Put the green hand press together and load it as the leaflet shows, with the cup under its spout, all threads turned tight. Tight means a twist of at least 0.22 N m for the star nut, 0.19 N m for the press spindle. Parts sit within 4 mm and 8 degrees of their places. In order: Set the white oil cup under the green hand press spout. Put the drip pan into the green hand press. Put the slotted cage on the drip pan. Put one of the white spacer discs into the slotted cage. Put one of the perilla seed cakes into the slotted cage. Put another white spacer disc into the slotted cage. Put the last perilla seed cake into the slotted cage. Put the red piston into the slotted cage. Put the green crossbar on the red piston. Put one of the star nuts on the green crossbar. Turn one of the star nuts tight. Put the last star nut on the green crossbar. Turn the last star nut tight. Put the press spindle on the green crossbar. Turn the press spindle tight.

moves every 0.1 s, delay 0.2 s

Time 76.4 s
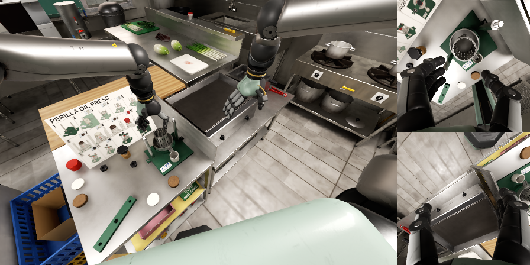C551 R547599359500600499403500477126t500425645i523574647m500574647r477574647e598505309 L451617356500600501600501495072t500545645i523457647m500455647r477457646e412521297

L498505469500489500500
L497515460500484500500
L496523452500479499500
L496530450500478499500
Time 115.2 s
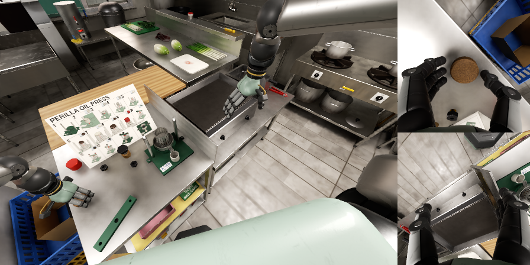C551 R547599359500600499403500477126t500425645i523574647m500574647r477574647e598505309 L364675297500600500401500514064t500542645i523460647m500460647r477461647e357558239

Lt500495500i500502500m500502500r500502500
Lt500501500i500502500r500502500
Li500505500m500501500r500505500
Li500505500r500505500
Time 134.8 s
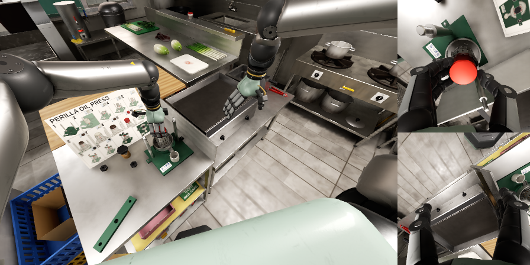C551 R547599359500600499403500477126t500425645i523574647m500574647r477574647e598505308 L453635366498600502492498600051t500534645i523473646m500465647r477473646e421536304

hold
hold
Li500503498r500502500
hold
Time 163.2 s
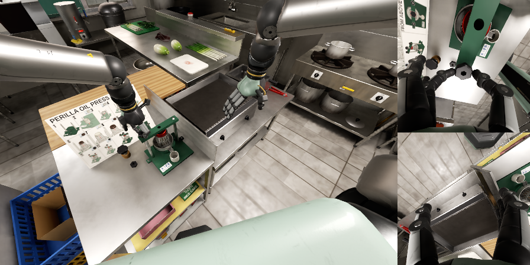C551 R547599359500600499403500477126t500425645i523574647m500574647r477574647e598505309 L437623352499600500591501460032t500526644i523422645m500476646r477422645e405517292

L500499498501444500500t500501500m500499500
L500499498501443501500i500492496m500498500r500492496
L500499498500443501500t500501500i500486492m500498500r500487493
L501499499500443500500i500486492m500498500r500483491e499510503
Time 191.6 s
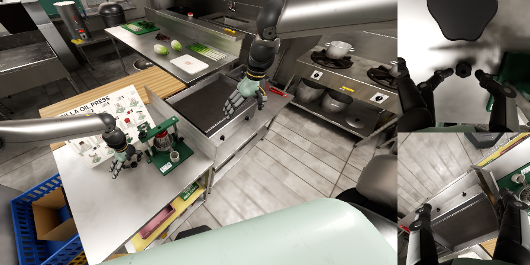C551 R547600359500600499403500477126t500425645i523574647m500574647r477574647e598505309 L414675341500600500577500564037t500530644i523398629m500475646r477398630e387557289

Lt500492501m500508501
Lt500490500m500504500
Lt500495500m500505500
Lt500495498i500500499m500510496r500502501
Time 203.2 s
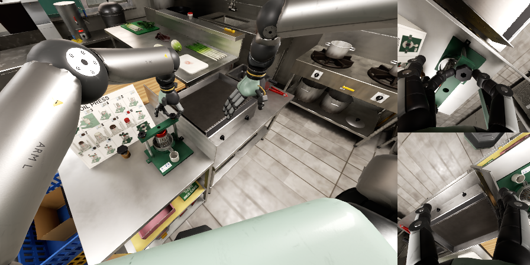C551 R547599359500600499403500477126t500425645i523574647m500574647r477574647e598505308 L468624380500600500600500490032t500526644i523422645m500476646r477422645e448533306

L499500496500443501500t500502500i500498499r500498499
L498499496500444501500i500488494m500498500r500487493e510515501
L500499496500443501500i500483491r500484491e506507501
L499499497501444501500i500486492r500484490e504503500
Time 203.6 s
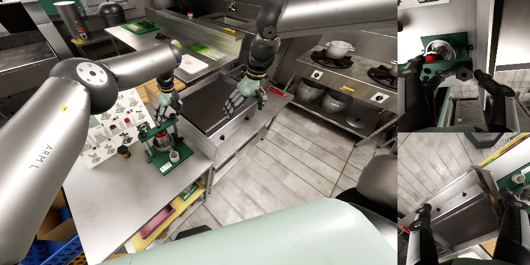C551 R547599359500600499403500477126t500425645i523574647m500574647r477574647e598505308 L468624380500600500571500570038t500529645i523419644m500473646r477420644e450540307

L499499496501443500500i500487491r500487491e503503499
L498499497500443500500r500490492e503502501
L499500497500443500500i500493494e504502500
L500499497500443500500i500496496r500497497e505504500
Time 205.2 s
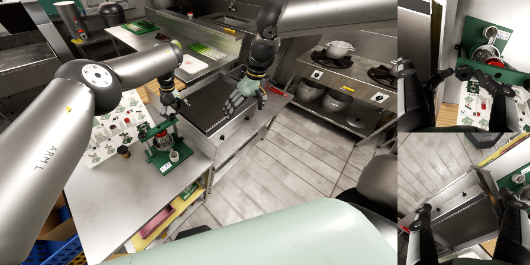C551 R547599359500600499403500477126t500425645i523574647m500574647r477574647e597505308 L468623380500600500457500410040t500530645i523402633m500472646r477397629e451540307

L498499497500466500500t500496500m500505500e504505501
L499499497500487500500
L500499497500497500500t500496500m500505500
Lt500496500m500505500
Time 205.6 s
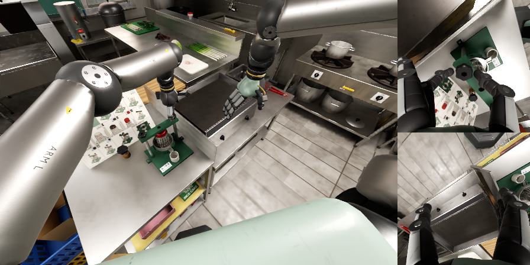C551 R547599359500600499403500477126t500425645i523574647m500574647r477574647e598505308 L468623381500600500507500400034t500527645i523402633m500475646r477397629e451540307

Lt500499500m500501500
Lt500491497i500497497m500514495r500503503
L498500496500504500500t500482494i500500499m500527488r500506505
L499500496500524500500t500475490i500503502m500536482
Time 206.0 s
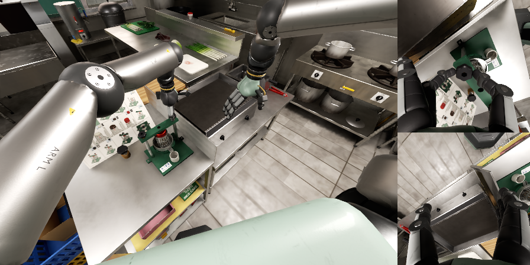C551 R547599359500600499403500477126t500425645i523574647m500574647r477574647e598505308 L468623381500600500508500400031t500526645i523402633m500478646r477397629e451541307

L499499497500545499500i500504503r500506505
L499499497500554499500t500476490i500504503m500535483r500506505
L499499496500555499500i500502501m500534483r500506505
L499499497500556499500i500501500r500507505e501496499
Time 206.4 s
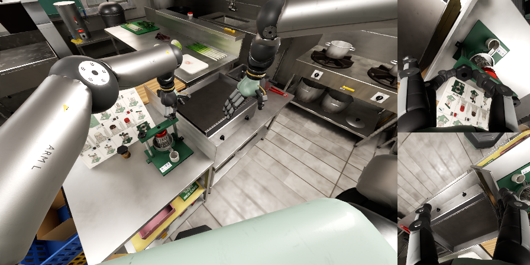C551 R547599359500600499403500477126t500425645i523574647m500574647r477574647e598505308 L468624380500600500453500412027t500524644i523410639m500480645r477404635e449536306

L499499497500555500500t500477491r500506504e502505501
L499499497500555500500e502505501
L499499497500556499500i500497498m500534484r500504502e502505501
L499499497500556499500m500533484r500504502e502505501
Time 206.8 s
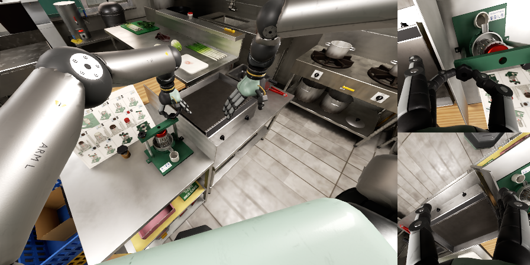C551 R547599359500600499403500477126t500425645i523574647m500574647r477574647e598505308 L468624380500600500403500476027t500524644i523415643m500480646r477411640e448534306

L499499497500555500500r500504502e505503500
L499499497500555500500r500505503e506503500
L499499497500556500500e504505501
L499499497500556500500e503505501
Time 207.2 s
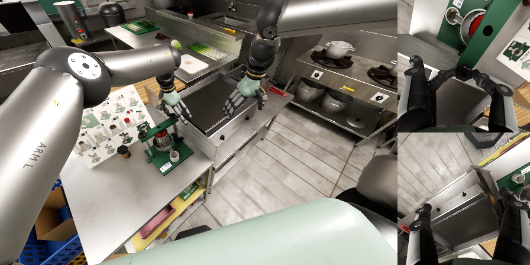C551 R547599359500600499403500477126t500425645i523574647m500574647r477574647e598505308 L468623380500600500419500558027t500524644i523415643m500480646r477416642e448534306

L499499497500556499500e504503500
L499499497500556499500e503503500
L499499497500555500500e504502500
L499499497500556500500e505502500
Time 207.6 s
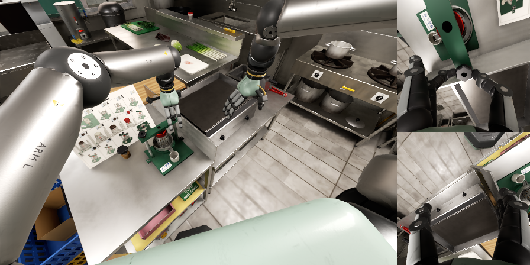C551 R547599359500600499403500477126t500425645i523574647m500574647r477574647e598505308 L468623380500600500490500600027t500524644i523415643m500480646r477419644e448534306

L499499497500556500500e503505501
L499499497500555499500e503506501
L499499497500556499500e503506501
L499499497500556500500e503505501
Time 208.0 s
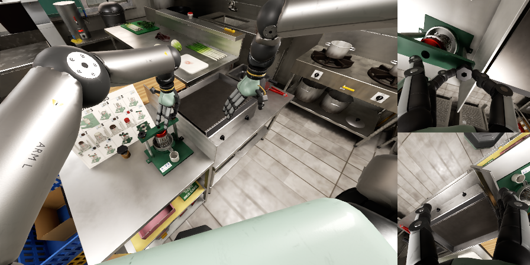C551 R547599359500600499403500477126t500425645i523574647m500574647r477574647e598505308 L468624380500600500568500573027t500524644i523415642m500479646r477419644e448534306

L499499497500555500500e505502500
L499499497500556500500e505502500
L499499497500553500500
L499499497500544499500
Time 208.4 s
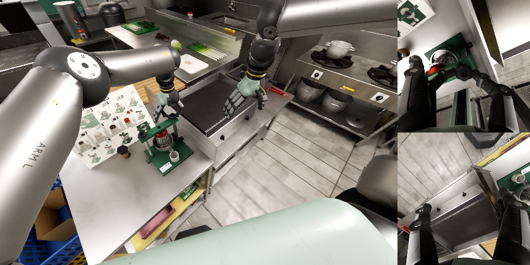C551 R547599358500600499403500477126t500425645i523574647m500574647r477574647e598505308 L468624380500600500600500497027t500524644i523415642m500479646r477419644e448534306

L499499497500530500500t500483494i500497498m500526489
L499499497500515500500t500494498i500499499m500509497
Lt500501500i500499500m500500501
Lm500500499
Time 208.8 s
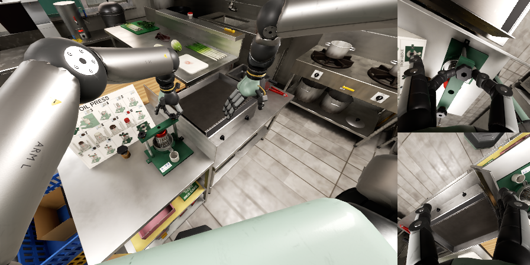C551 R547599358500600499403500477126t500425645i523574647m500574647r477574647e598505308 L468624380500600500587500451028t500524644i523415643m500479646r477419644e448531305

L498499497500494500500t500501500i500498499m500500499
L498499497500474500500t500501500m500500499
L499499497500454500500t500503500i500498499m500498500r500497499e504520504
L499499498500445500500t500504500m500497500
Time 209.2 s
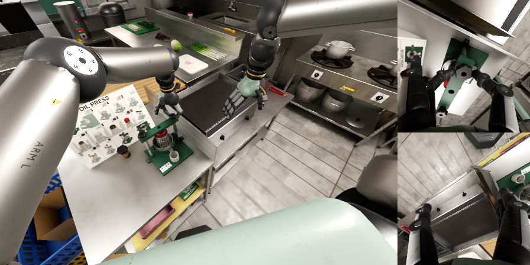C551 R547599359500600499403500477126t500425645i523574647m500574647r477574647e598505308 L468624380500600500594500466032t500526644i523414642m500476646r477419644e448532306

L499500497500442500500t500503500r500498499
L499500496500443501500t500501500i500495496r500496497
L499500496500443501500i500490493m500498500r500489492e508510501
L500499496500444501500t500500501i500492494m500499501r500488492e506506501
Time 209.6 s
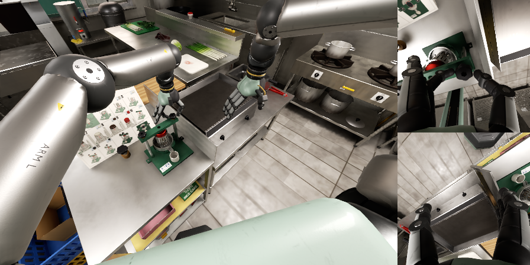C551 R547599359500600499403500477126t500425645i523574647m500574647r477574647e598505308 L468623380500600500587500549037t500529644i523413641m500474646r477416643e449539307

L499498497501443501500i500487490m500499501r500489492e504505501
L499499497501444500500t500501501i500492493r500490492e503504500
L499499497500442500500i500493494r500495496e505502500
L499500496500442500500i500496496r500493494e505505500
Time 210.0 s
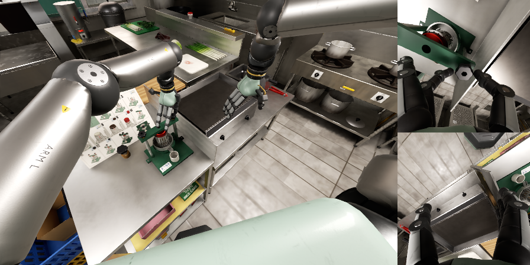C551 R547599359500600499403500477126t500425645i523574647m500574647r477574647e597505308 L468623380500600500519500598039t500529645i523402633m500472647r477404635e449540307

L500499497500443500500r500496496e505504500
L499499497500444500500r500497497e504502500
L499499496500443501500e505502500
L499499497500443501500e505503501
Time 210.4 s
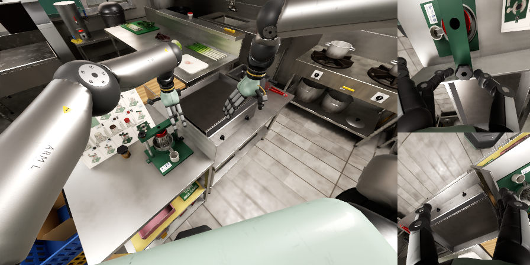C551 R547599359500600499403500477126t500425645i523574647m500574647r477574647e598505308 L468624380500600500437500578040t500530645i523398629m500472647r477399630e450540307

L499499497501444500500e503505500
L499499498501443500500e504505500
L498500497500442500500e504503500
L499500497500443500500e504502500
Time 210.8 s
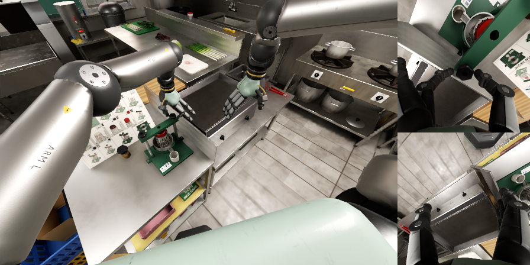C551 R547599359500600499403500477126t500425645i523574647m500574647r477574647e597505308 L468624380500600500400500501040t500530645i523398629m500472647r477397629e450540307

L498499497500444500500e505503499
L498499497500443500500e504504500
L499499497501443501500e504505501
L499499497501443501500e503504501
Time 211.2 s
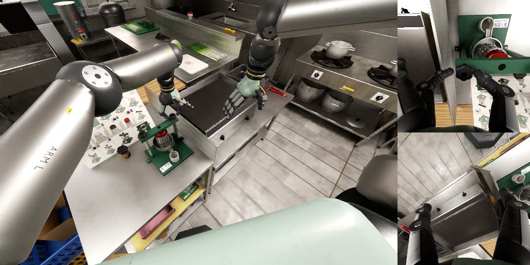C551 R547599359500600499403500477126t500425645i523574647m500574647r477574647e597505308 L468624380500600500435500424040t500530645i523398629m500472647r477397629e451540307

L498500496500446500500t500498500m500502500e503503500
L498499497500466500500t500494500m500505500e504502500
L499499497500487500500m500505500
Lt500494500m500505500
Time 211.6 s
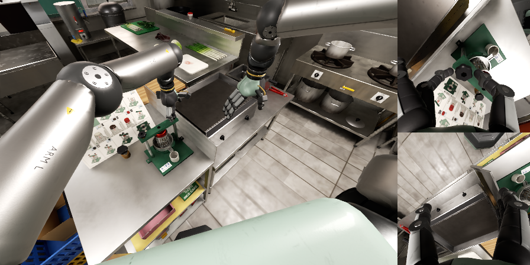C551 R547599359500600499403500477126t500425645i523574647m500574647r477574647e598505308 L468624380500600500502500400037t500528645i523398629m500474647r477397629e451540307

Lt500497499m500504499
Lt500489496i500503503m500517494r500504503
Lt500480492i500505504m500529487r500506505
L499499497501504500500t500479491i500506505m500531485r500506505
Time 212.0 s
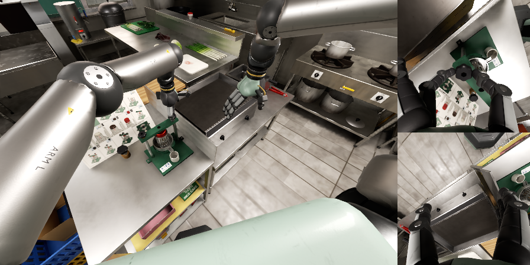C551 R547599359500600499403500477126t500425645i523574647m500574647r477574647e598505308 L468624380500600500504500400030t500525645i523398629m500477647r477398630e451540307

L499499497501523500500t500478492i500506505m500531486r500506505
L499498497500544499500i500506505r500506505
L499498497500554499500i500507505r500507505
L499499497500555500500t500479492i500507505r500507504e501494499
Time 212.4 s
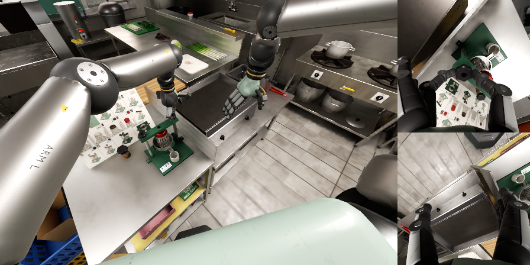C551 R547599359500600499403500477126t500425645i523574647m500574647r477574647e598505308 L468624380500600500469500405027t500523644i523404635m500479646r477405635e449537307

L499499497500556500500i500507504r500507504e503501500
L500498497500556499500t500480492i500507504m500530487r500507504e504503500
L500499497500556499500i500507504m500529487r500507504e504503500
L500499497500555500500i500507504m500529488r500507504e506503500
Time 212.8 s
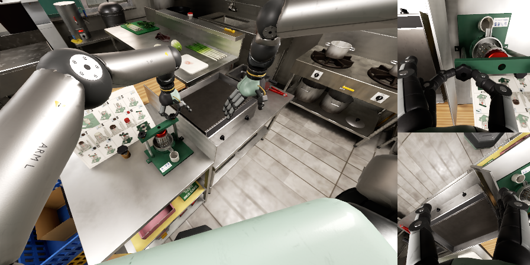C551 R547599359500600499403500477126t500425645i523574647m500574647r477574647e598505308 L468624380500600500408500460027t500523644i523413640m500479646r477413640e448535306

L500498497500555500500i500507504r500507503e504505501
L500499497500556500500t500481493e504505501
L500499496500555500500i500503501m500528488e503502500
L500499496500555500500e503502500
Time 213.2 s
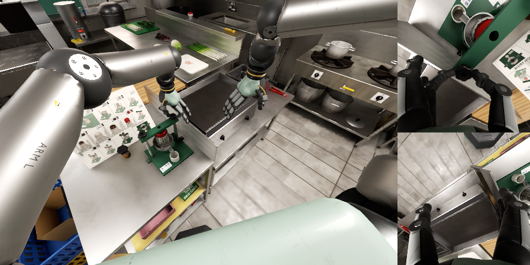C551 R547600359500600499403500477126t500425645i523574647m500574647r477574647e598505308 L468624380500600500409500542027t500523644i523420645m500479646r477421645e448535306

L499499496499555499500t500482493i500501500m500526489e504502500
L499499496499556499500e503505501
L500499496500556500500e504506501
L499499496500555500500t500482494m500525490e503505501
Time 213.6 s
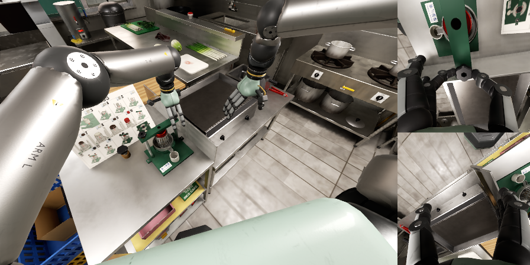C551 R547599358500600499403500477126t500425645i523574647m500574647r477574647e598505308 L468624380500600500472500596027t500524645i523422645m500479646r477422645e448534306

L499499496500555500500e505503500
L499499496499555499500e505503500
L499499496499555499500e504506501
L499499496500555500500e503505501
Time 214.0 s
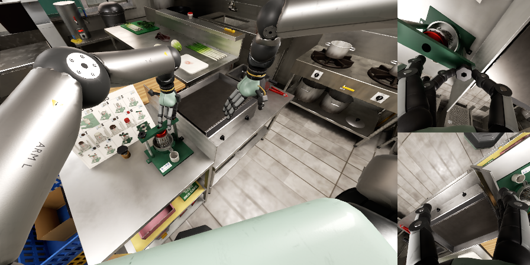C551 R547599358500600499403500477126t500425645i523574647m500574647r477574647e598505308 L468624380500600500553500585027t500524645i523422645m500479646r477422645e448534306

L499499496500555500500e505502500
L499499496500555500500e504502500
L499499497500555499500e503505501
L499499497499553499500
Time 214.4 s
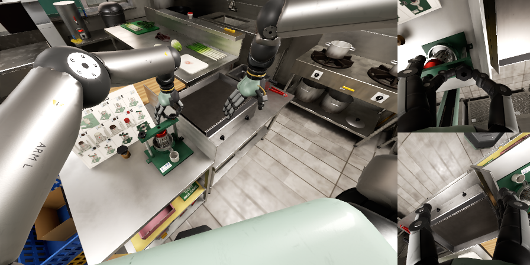C551 R547599358500600499403500477126t500425645i523574647m500574647r477574647e598505308 L468624380500600500599500516027t500524645i523422645m500479646r477422645e448534306

L498499497500543500500t500484494m500524490
L498499497500530500500t500488496m500518493
L498499497500515500500t500496499m500506498
Lt500501500m500499500
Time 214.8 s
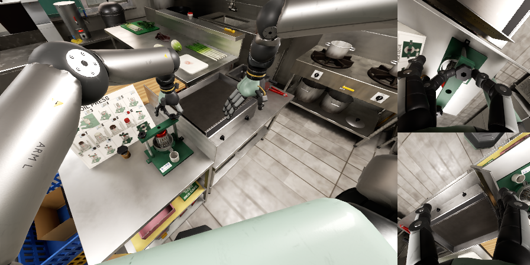C551 R547600358500600499403500477126t500425645i523574647m500574647r477574647e598505308 L468624380500600500588500453027t500524645i523422645m500478646r477422645e448532305

L498499497
L498499497500494500500t500501500
L499499497500474500500t500501500m500499500
L499499497500453500500t500503500i500498499m500497500r500498499
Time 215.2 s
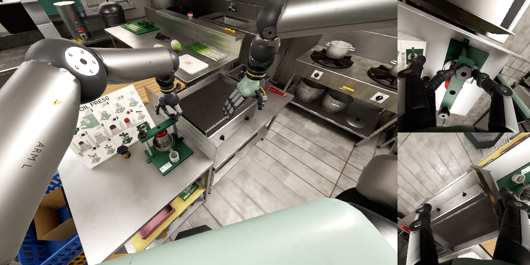C551 R547600359500600499403500477126t500425645i523574647m500574647r477574647e597505308 L468624380500600500588500452031t500525645i523422645m500476647r477422645e448531305

L499499498501445500500t500504500m500495500
L499500497500443500500m500496500e507521503
L499500496500442500500t500502500i500491495m500498500r500491495
L499500496500444501500i500486492r500484491e510515501
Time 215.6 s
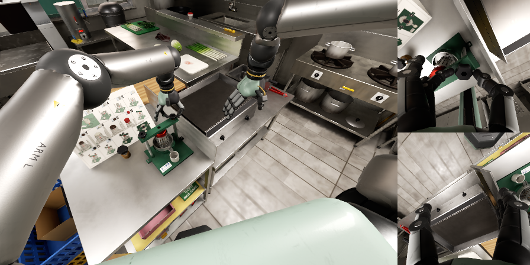C551 R547600359500600499403500477126t500425645i523574647m500574647r477574647e598505308 L468624380500600500596500529038t500529645i523421644m500472647r477421644e448537307

L499499496500443501500i500486492e507508501
L500499496500443501500i500488492r500485490e506504501
L499499496500443501500i500490492r500490493e505503501
L499499497500443500500i500492493r500493494e505503500
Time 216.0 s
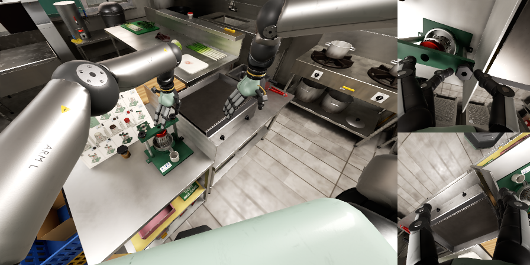C551 R547599359500600499403500477126t500425645i523574647m500574647r477574647e598505308 L468624380500600500540500592040t500529645i523406636m500472647r477405635e449540307

L499499497501442500500i500494495r500496497e504503499
L499500497501442501500i500497498e504504500
L499500497500443500500r500497497e505504500
L499499497500443500500i500499500r500498498e505502500
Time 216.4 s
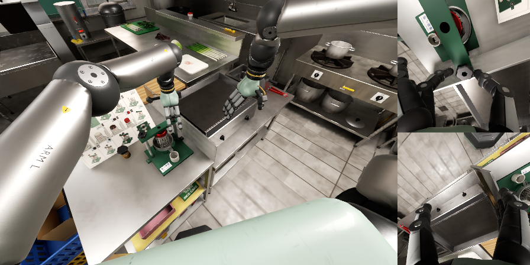C551 R547600359500600499403500477126t500425645i523574647m500574647r477574647e598505308 L468624380500600500454500589040t500529645i523398629m500472647r477399631e449540307

L500498497500443500500e505502500
L499499497501443500500r500498498e504504499
L498499497501443501500e504504500
L498500497500444500500i500499499e504503500
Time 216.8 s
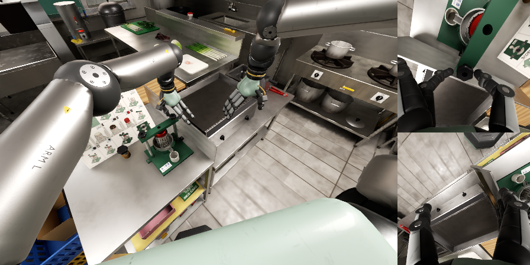C551 R547599359500600499403500477126t500425645i523574647m500574647r477574647e597505308 L468624380500600500402500521040t500529645i523398630m500472647r477399631e450540307

L499500497500443500500e505503500
L499499497500443500500e505502499
L499499497501443500500e504505499
L498498497501443500500e503504499
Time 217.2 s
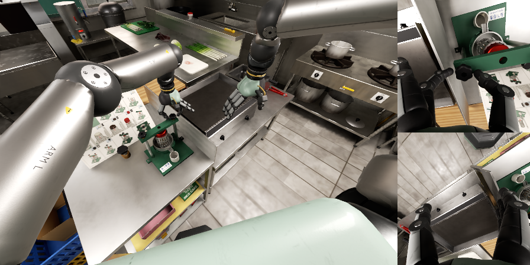C551 R547599359500600499403500477126t500425645i523574647m500574647r477574647e598505308 L468624380500600500421500439040t500529645i523399630m500472647r477399631e450540307

L498499497500443500500e504503500
L498500497500446500500t500498500i500499499m500502500r500498498e504503500
L499500497500466500500t500495500m500505500
L499499497500487500500m500505500e504502500
